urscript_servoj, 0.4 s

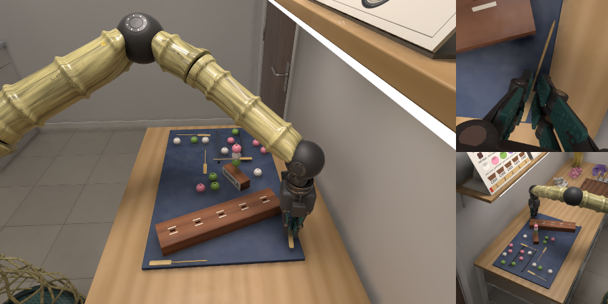R joints 117 31 -73 87 62 -63 62, 362 -947 45, 0 0 -100, 18 -98 0, 11. Torso joints 610. Base. Camera -141 -918 647, 77 23 -59, 29 -96 0
servoj([2.0392, 0.5367, -1.2777, 1.5111, 1.0874, -1.0915, 1.0885])
rq_move(230)
set_torso([0.610])
set_base([0.000, 0.000, 0.0000])

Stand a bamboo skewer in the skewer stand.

servoj([2.1694, 0.5724, -1.3231, 1.4804, 1.0539, -1.2376, 1.0217])
rq_move(255)
set_base([0.000, 0.000, 0.0001])
